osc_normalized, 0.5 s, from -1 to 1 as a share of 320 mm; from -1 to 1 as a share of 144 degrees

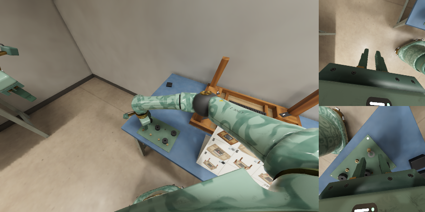R 502 -18 50, 0 0 -100, 97 23 0, 36. L 556 382 358, 21 5 -98, -67 -72 -18, 21. Base. Head -15 50. Camera 152 -20 640, 62 -17 -77, -26 -97 0

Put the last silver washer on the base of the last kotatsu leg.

[-0.004, -0.002, -0.104, 0.001, 0.003, 0.000, 0.34, 0.000, 0.000, 0.000, 0.000, 0.000, 0.000, 0.63, 0.000, 0.000, 0.000, 0.000, 0.000]
